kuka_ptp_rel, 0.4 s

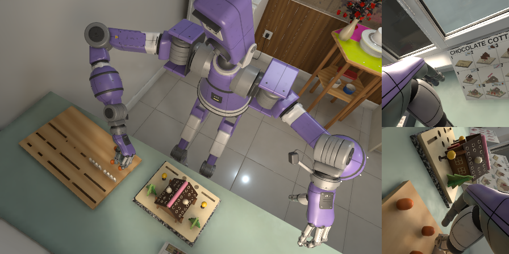R joints 122 69 -133 119 31 -11 -3, 469 -210 61, 57 -8 -82, 14 99 0, 10, tips 15 29 124, 16 64 126, 6 43 74, -10 40 66. L joints 100 69 -32 109 62 -115 50, 463 399 396, 0 0 -100, -86 -50 0, 96, tips 15 12 123, 21 -106 124, 4 -106 125, -13 -107 122. Torso joints 435. Base. Camera 802 145 1057, -55 -16 -82, -47 87 14

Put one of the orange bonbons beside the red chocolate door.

R: PTP_REL {A1 -2.82, A2 -0.34, A3 1.80, A4 -1.00, A5 -1.57, A6 0.08, A7 0.71}
R: GRIP(10.1)
